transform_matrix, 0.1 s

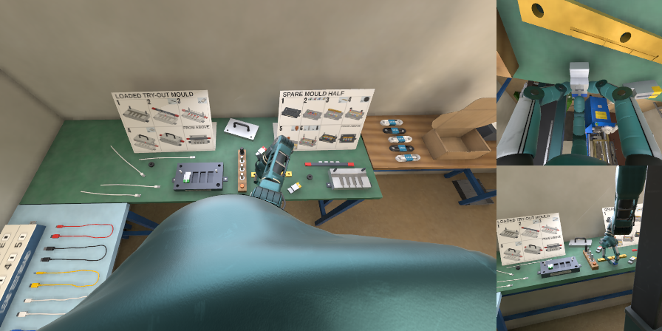R 373 -179 38, -44 -3 -90, -39 -90 22, 21, tips 0 -21 152, 18 11 152, -13 7 151. Base. Camera 93 -16 860, 45 -11 -89, -24 -97 0
matrix: 0.813 -0.386 -0.436 0.373 -0.442 -0.896 -0.032 -0.179 -0.378 0.219 -0.899 0.038; gripper: 0.021; thumb: 0.000 -0.021 0.152; index: 0.018 0.011 0.152; middle: -0.013 0.007 0.151
base: 0.000 0.000 0.000

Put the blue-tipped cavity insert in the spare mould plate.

matrix: 0.813 -0.386 -0.436 0.373 -0.443 -0.896 -0.032 -0.179 -0.378 0.219 -0.899 0.049; gripper: 0.006; thumb: 0.000 -0.003 0.143; index: -0.007 -0.004 0.137; middle: 0.004 -0.002 0.140
